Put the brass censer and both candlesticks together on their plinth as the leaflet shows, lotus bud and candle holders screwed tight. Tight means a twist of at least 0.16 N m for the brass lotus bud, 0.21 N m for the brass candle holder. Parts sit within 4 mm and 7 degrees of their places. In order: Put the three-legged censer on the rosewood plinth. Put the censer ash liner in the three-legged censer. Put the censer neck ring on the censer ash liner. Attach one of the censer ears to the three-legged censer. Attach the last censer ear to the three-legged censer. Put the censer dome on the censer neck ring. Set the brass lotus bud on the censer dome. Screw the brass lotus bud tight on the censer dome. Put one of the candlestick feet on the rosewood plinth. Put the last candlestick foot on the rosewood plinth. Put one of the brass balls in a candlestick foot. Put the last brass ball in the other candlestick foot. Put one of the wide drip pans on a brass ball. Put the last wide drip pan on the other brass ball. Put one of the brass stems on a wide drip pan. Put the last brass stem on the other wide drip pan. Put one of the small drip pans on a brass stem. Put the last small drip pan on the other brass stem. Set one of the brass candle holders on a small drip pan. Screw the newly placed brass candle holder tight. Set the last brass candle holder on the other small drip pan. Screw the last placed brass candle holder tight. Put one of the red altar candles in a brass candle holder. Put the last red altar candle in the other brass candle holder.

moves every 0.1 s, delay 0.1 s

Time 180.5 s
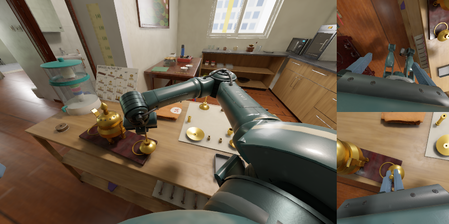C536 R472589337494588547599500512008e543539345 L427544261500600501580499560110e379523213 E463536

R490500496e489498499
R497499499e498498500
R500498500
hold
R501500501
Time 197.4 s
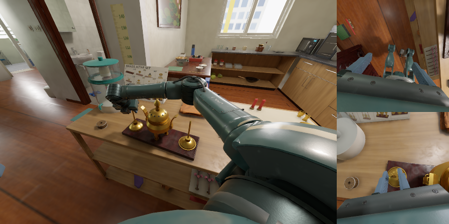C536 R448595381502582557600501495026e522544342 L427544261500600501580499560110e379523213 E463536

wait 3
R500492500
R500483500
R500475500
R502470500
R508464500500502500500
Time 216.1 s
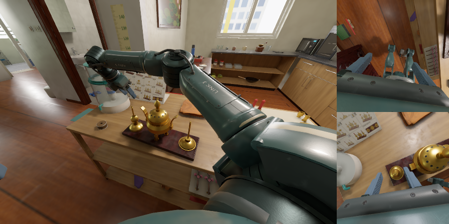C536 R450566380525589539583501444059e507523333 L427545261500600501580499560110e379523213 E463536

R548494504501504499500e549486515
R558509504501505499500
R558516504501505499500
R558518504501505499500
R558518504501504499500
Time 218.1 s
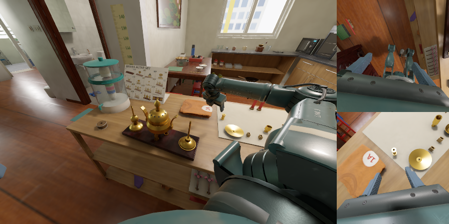C536 R574594391544583535561501420066e601543319 L427544261500600501580499560110e379523213 E463536

R556517504501505499500
R552520503501504498500e510513483
R546523502501504498500e507510488
R528522502e503502495
R512518501e500497501
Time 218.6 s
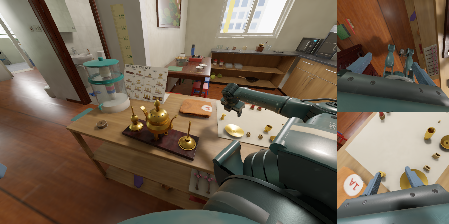C536 R602605393548582532554501416066e609550309 L427544261500600501580499560110e379523213 E463536

R502509500e499496503
hold
R499500500
hold
hold
B496497500
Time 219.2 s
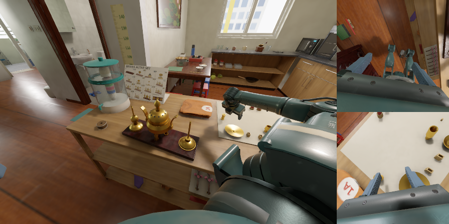C536 R603609393548582532554502416066e609548309 L427544261500600501580499560110e379523213 E463536

B490493500
B484488500
B478484500
B471480500
B465476500
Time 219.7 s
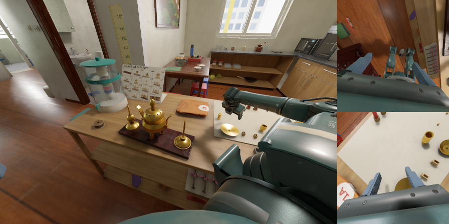C536 R603609393548581532554501416066e609548309 L427544261500600501580499560110e379523213 E463536

B461473500
B457470500
B454468500
B451466500
B449465500
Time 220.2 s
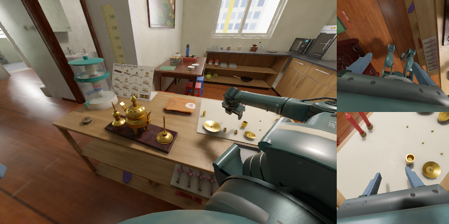C536 R603609393548582532554501416066e609548309 L427544261500600501580499560110e379523213 E463536

B448463500
B449463500
B450465500
B450466500
B453468500
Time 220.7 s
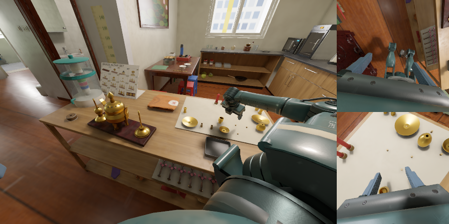C536 R603609393548582532554501416066e609548308 L427544261500600501580499560110e379523213 E463536

B456469499
B461472499
B466476500
B471480500
B477484500
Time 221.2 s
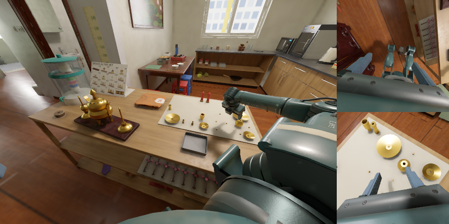C536 R603609393548582532554502416066e609548309 L427544261500600501580499560110e379523213 E463536

B483488500
B489492500
hold
hold
hold
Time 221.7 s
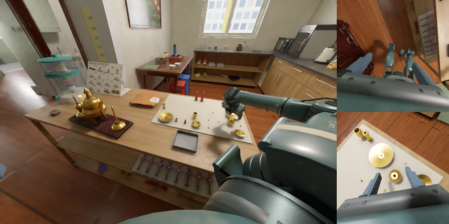C536 R603609393548582532554502416066e609549309 L427544261500600501580499560110e378523213 E463536

hold
hold
hold
hold
R501506500
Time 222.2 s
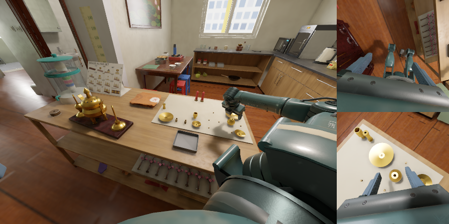C536 R603609393548582532554502416066e609548309 L427544261500600501580499560110e379523213 E463536

R501512500
R501519500
R501523500
R501522500
R500519500
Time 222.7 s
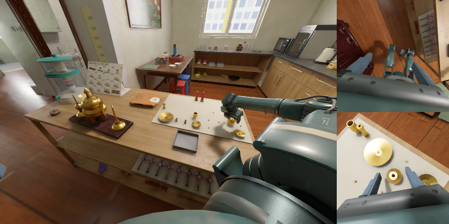C536 R604618393548582532554501416066e608548311 L427544261500600501580499560110e379523213 E463536

R500514500
R500510500
hold
hold
R500500500500500500473
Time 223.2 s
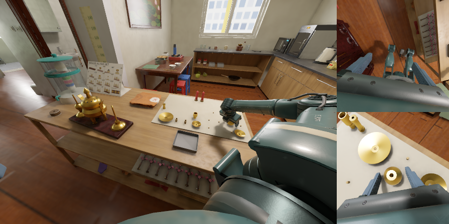C536 R603624393548582532554501416066e606547314 L427544261500600501580499560110e379523213 E463536

hold
hold
hold
hold
hold
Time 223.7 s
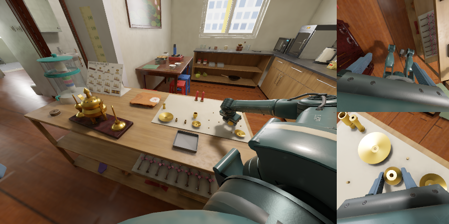C536 R603624393548582532554501416046e606547314 L427544261500600501580499560110e379523213 E463536

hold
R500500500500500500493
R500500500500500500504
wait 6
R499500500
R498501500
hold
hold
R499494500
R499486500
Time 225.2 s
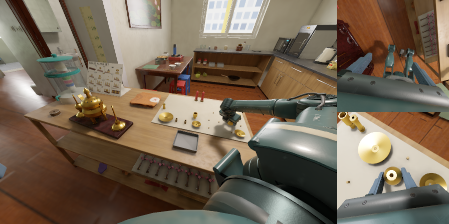C536 R603624393548581532554501416046e605546314 L427544261500600501580499560110e379523213 E463536

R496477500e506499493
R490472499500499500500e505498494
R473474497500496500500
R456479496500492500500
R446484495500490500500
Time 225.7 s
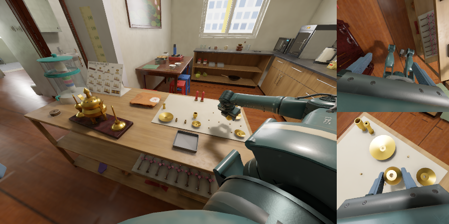C536 R594611392546582534558502418046e608546311 L427544261500600501580499560110e379523213 E463536

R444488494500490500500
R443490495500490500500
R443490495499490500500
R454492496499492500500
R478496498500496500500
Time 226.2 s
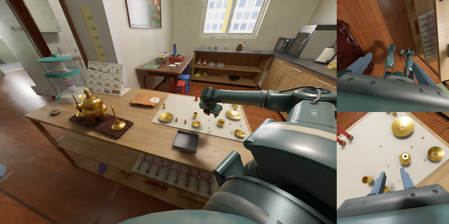C536 R563604389539582543573501431040e602544319 L427544261500600501580499560110e379523213 E463536

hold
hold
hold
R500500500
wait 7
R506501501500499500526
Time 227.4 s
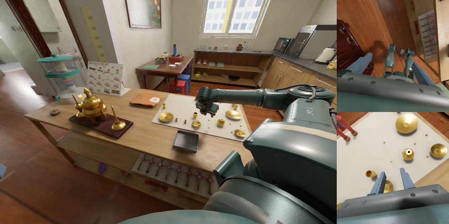C536 R561604388538581544574501433040e600543321 L427544261500600501580499560110e379523213 E463536

R514503502500497500500
R526505503500495500500
R536507504499494500500
R541508504499493501500
R540508504500493501500
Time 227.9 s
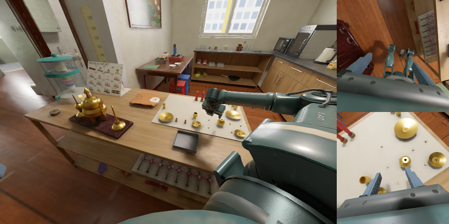C536 R574606390534582546579501439066e608545311 L427544261500600501580499560110e379523213 E463536

R529505503500495500500
R517503502500497500500
R508502501
hold
hold
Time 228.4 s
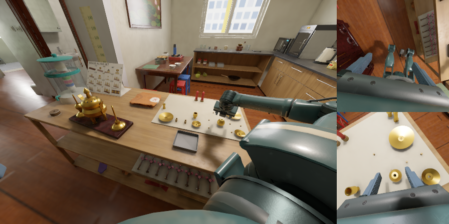C536 R585609391531582548583501444066e611546305 L427544261500600501580499560110e379523213 E463536

hold
R500505500
R500512500
R500519500
R500524500
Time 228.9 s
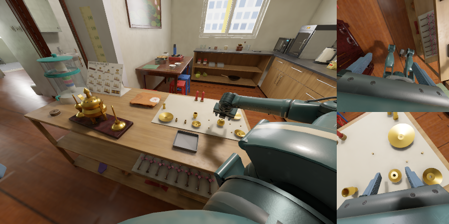C536 R585612391531582548583502444066e611546306 L427544261500600501580499560110e379523213 E463536

R500523500
R500519500
R500514500
R500510499
R500506499
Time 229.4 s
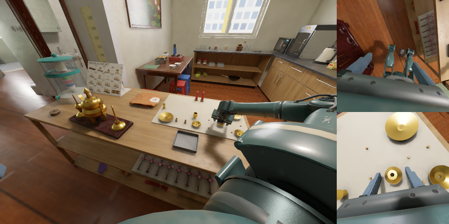C536 R585623392531582548583501444066e608545310 L427544261500600501580499560110e379523213 E463536

hold
hold
R500500500500499500474
hold
hold
hold
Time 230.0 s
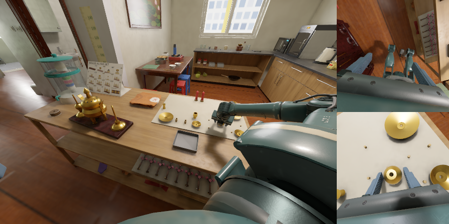C536 R585624391530582548583501445052e608545310 L427544261500600501580499560110e379523213 E463536

hold
hold
R500500500500500500493
R500500500500500500504
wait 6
R501499501
hold
hold
hold
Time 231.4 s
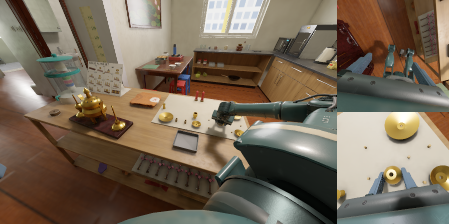C536 R585624392530582548583501445046e608545310 L427544261500600501580499560110e379523213 E463536

R500492500
R499484500
R494475499e504503492
R486469498500499500500e504504493
R468473496500496500500e498500504
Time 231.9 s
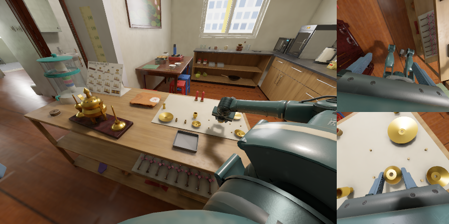C536 R583615391530582548583502445046e610546308 L427544261500600501580499560110e379523213 E463536

R450480495500494500500e490498515
R442485494500493499500
R441486494500493500500
R441487494500493500500
R441487494500493500500
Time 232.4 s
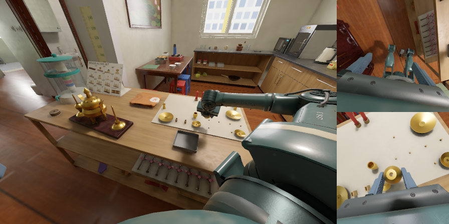C536 R555605388525582552589501455046e604545316 L427544261500600501580499560110e379523213 E463536

R441487494500492500500
R440486494500492500500
R441487493500493500500e463489528
R441487493500493500500e461487526
R441486494500493500500e457489524
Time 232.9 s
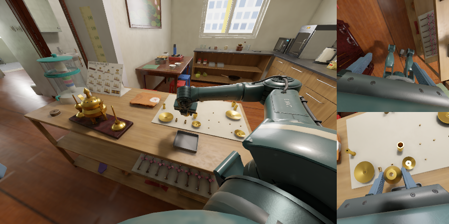C536 R522598384517582555595501468046e587541332 L427544261500600501580499560110e379523213 E463536

R441487494500493500500e455490521
R441487493500492501500e455490517
R441486493500492501500
R441486494500493500500
R440487494501493500500
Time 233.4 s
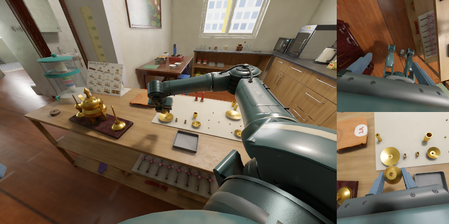C536 R489591379509582556598501482046e562535342 L427544261500600501580499560110e379523213 E463536

R440487493501492500500
R441486493500492500500e451493500
R441486493500493501500e451492496
R441486493501493501500e450493492
R441486493501492500500
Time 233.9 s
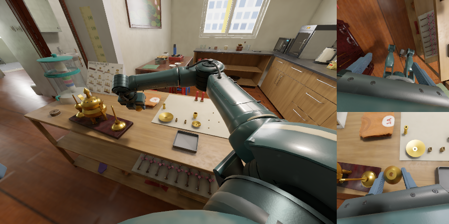C536 R456584375502582557600501496046e533531344 L427544261500600501580499560110e379523213 E463536

R441486493500492501500
R444488494500493501500
R448488494501493500500
R462491496501495500500
R477494498501497501500
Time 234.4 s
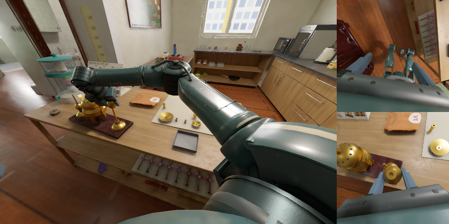C536 R426577370495582556600500509046e506530334 L427544261500600501580499560110e379523213 E463536

R490497500
R497499500
hold
hold
R500500508
R499502516
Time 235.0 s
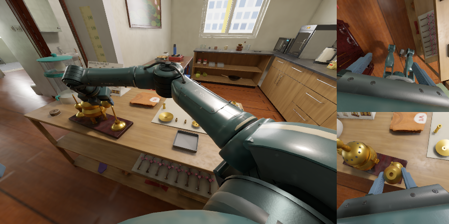C536 R421576370493582557599501511046e501530331 L427544261500600501580499560110e379523213 E463536

R498504521
R497504523
R498505517
R499507509
hold
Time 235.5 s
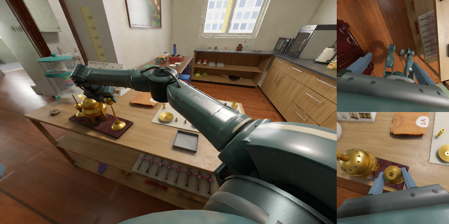C536 R420579380493582556599501511046e497534329 L427544261500600501580499560110e379523213 E463536

hold
hold
R500499500500500499500
hold
hold
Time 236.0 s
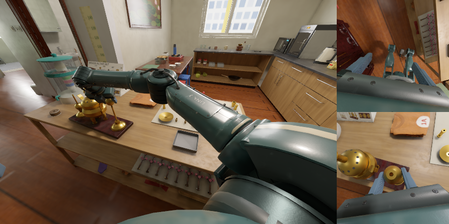C536 R420580381493582557599501511046e496534329 L427544261500600501580499560110e379523213 E463536

R500502499500500501500
R500504499
R500505500
R499505500
R499506500
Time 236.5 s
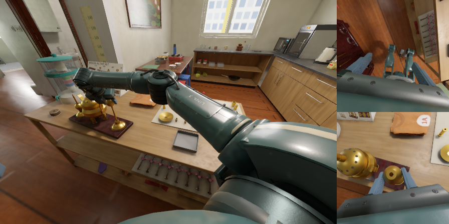C536 R420581381493582556599501511046e496535329 L427544261500600501580499560110e379523213 E463536

R500507499
R500507499
R500506500
R500506500
hold
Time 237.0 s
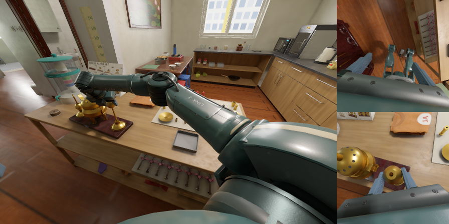C536 R420584381493582557599501511046e496537329 L427544261500600501580499560110e379523213 E463536

hold
R500504501
R500502501
R500501501
R500501502
hold
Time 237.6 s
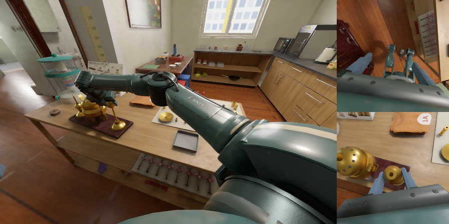C536 R420584381493582557599501511046e496536329 L427544261500600501580499560110e379523213 E463536

hold
hold
R500506500
R500513500
R500520500
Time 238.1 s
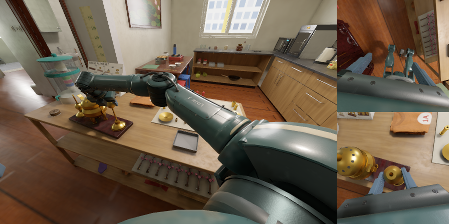C536 R420585381493582556599501511046e496537329 L427544261500600501580499560110e379523213 E463536

R500524500
R500526499
R500526499
R500526499
R500525499
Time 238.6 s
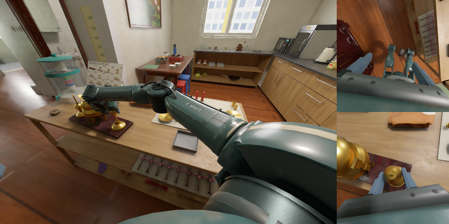C536 R420598381493582557599501511046e495544329 L427544261500600501580499560110e379523213 E463536

R500520500
R500516500
R500511500
R500507499
R500503499
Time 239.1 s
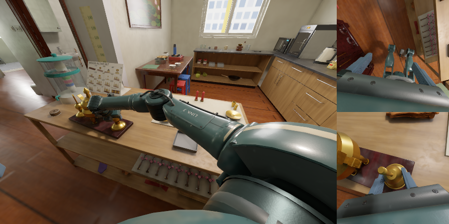C536 R420609381493582556599501511046e494550327 L427544261500600501580499560110e379523213 E463536

hold
hold
R500501499499500500514
R500500499499500500512
hold
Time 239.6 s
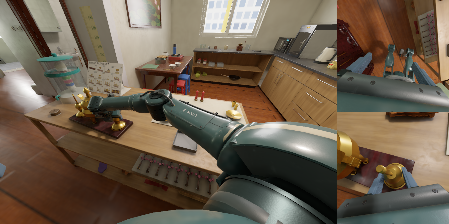C536 R420610381493582556599502511053e494550327 L427544261500600501580499560110e379523213 E463536

hold
hold
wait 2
R500493500
R500484500
R500474500
